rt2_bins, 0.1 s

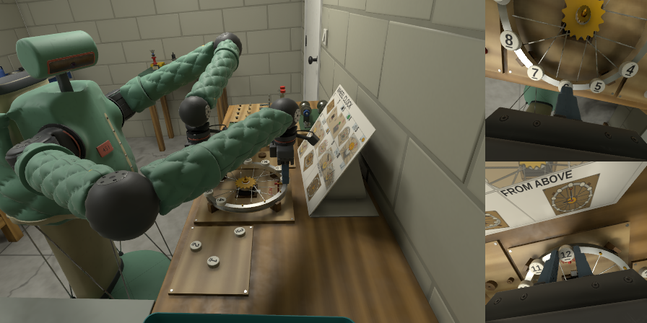R 793 -146 59, 0 0 -100, 1 -100 0, 29. L 542 -153 79, 0 0 -100, 2 -100 0, 0. Base. Camera 780 -947 559, -13 87 -48, 99 10 -8

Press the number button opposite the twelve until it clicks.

0 127 128 128 129 128 128 151 128 129 128 128 128 128 255 128 128 128
